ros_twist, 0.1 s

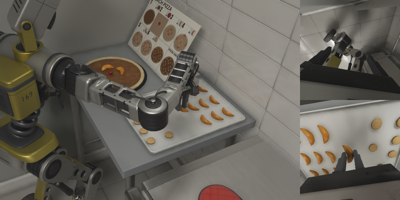R 320 -483 924, 0 0 -100, -91 40 -1, 22. L 212 164 682, -6 -23 -97, 59 -79 16, 110. Base. Camera -603 -869 1722, 68 39 -62, 52 -85 4

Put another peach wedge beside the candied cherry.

right_twist: {linear: {x: 0.041, y: 0.271, z: -0.006}, angular: {x: -0.01, y: -0.02, z: 1.13}}
right_gripper: {position: 0.019}
left_twist: {linear: {x: 0.000, y: 0.000, z: 0.000}, angular: {x: 0.00, y: 0.00, z: 0.00}}
left_gripper: {position: 0.110}
cmd_vel: {linear: {x: 0.000, y: 0.000}, angular: {z: 0.00}}
